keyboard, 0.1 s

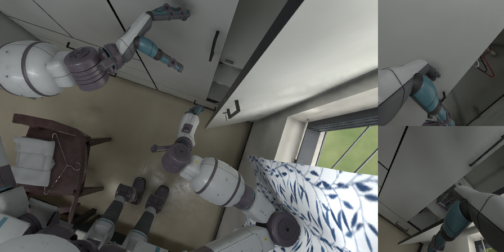R 13 1040 100, 22 97 8, 27 -14 95, 119, tips 21 -14 152, 30 130 154, 6 130 155. L -27 637 290, 91 40 -6, -11 9 -99, 119, tips 21 14 152, 30 -130 154, 6 -130 154. Camera 2051, -1 100 9, 100 1 0

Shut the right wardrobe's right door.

R> l1 L> r1
